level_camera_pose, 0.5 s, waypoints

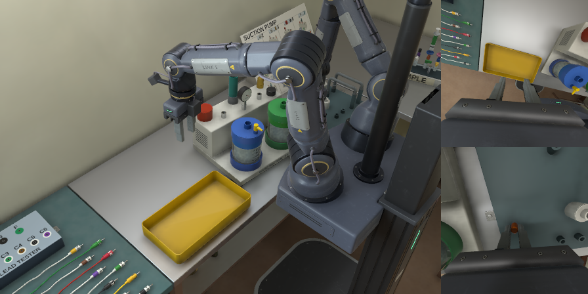R 343 1091 1397, 0 100 0, 75 0 66, 15. L -95 797 957, 1 100 0, 56 0 83, 39. Base. Camera 1121, 0 66 75, 100 0 0
R586773599500600500575500566015 L476699489501600500556500583039 B500500500

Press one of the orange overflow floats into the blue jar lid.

R581737595500600500575500566013
